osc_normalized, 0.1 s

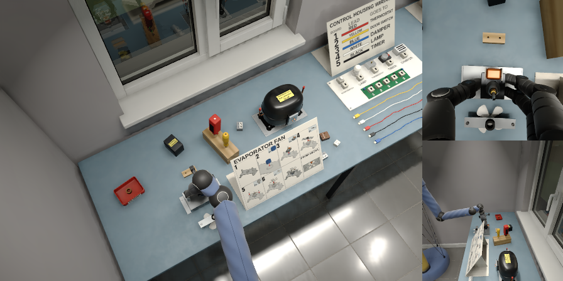R 406 -851 93, 10 -20 -97, -87 -49 1, 42, tips 0 -32 176, 15 32 178, -15 32 178. Base. Camera 272 -321 1642, 6 -44 -89, -100 -4 -4

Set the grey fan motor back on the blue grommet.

[0.004, -0.002, -0.019, 0.000, 0.000, 0.000, 0.65, 0.000, 0.000, 0.000, 0.000, 0.000, 0.000, 0.000, 0.000, 0.000, 0.000, 0.000, 0.000]
